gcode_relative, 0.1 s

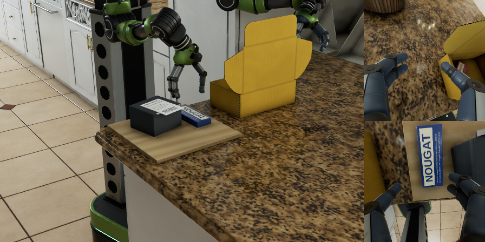R 516 -292 1014, 15 -11 -98, -23 -97 7, 85, tips 0 -51 146, 12 51 147, -12 50 147. L 695 174 1094, 61 -50 -62, -50 -85 19, 60, tips 0 39 145, 12 -38 147, -12 -38 147. Base. Camera 1658 -1564 1651, -62 67 -40, 74 67 -2

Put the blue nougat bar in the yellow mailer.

T1 G91 G1 X0.1 Y-2.9 Z-7.6 A0.0 B0.0 C0.0 S76.4
T1 M100 (thumb) 0.0 3.9 0.2
T1 M100 (index) 0.0 2.4 0.2
T1 M100 (middle) 0.0 -2.6 0.2
T2 G91 G1 X0.0 Y0.0 Z0.0 A0.0 B0.0 C0.0 S60.3
